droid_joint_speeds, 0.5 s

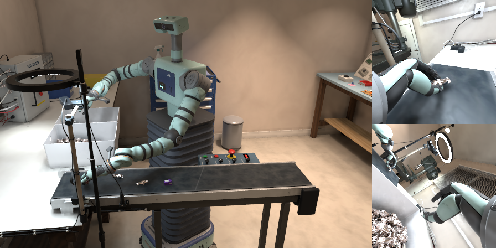R joints 32 69 -43 120 17 -24 54, 501 -181 1148, 62 26 -74, 52 57 64, 20, tips 13 17 104, 12 62 105, 5 37 62. L joints 34 13 16 62 56 -55 20, 647 262 997, 30 -59 -75, -95 -28 -16, 12, tips 13 -25 104, 20 -50 105, 6 -50 106. Torso joints 404. Base. Camera 947 1436 1754, -53 -75 -39, -82 57 1

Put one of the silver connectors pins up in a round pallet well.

[0.00, -0.01, 0.00, -0.01, 0.00, 0.00, 0.00, 0.76, 0.000, 0.000, 0.000, 0.000, 0.000, 0.000, 0.000, 0.000, 0.000, -0.14, 0.02, -0.15, 0.85, -0.20, -0.33, 0.46, 1.00, 0.001, -0.005, -0.003, 0.000, 0.002, -0.002, 0.000, 0.000, -0.001, 0.002, 0.000, 0.000, 0.000]
